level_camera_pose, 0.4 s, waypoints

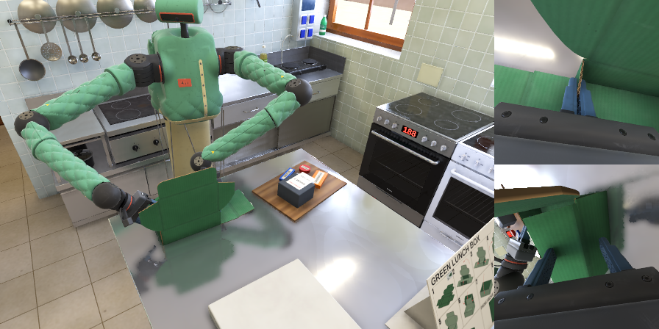R -335 843 878, 59 74 32, -65 67 -35, 71. L -113 886 957, 34 70 -63, -88 0 -48, 2. Base. Camera 938, 1 57 82, 100 -1 0
R416711469559574532435567465071 L472721489534570437412500452002 B500500500

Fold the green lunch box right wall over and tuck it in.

R420713472531594516418535455067 L472723489534570437412500452000 B500500499
